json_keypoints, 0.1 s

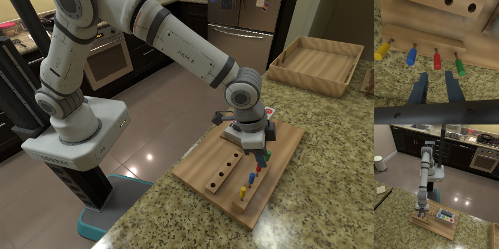R 741 -37 156, 35 -3 -94, 5 100 -1, 28. Camera 665 -398 601, -25 68 -69, 96 29 -7
{"arm": {"points": [698.7, -33.7, 268.0, 739.7, -61.0, 156.0, 742.2, -13.1, 155.5]}}

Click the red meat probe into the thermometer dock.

{"arm": {"points": [698.8, -33.6, 266.9, 739.8, -60.6, 154.8, 742.1, -12.7, 154.4]}}
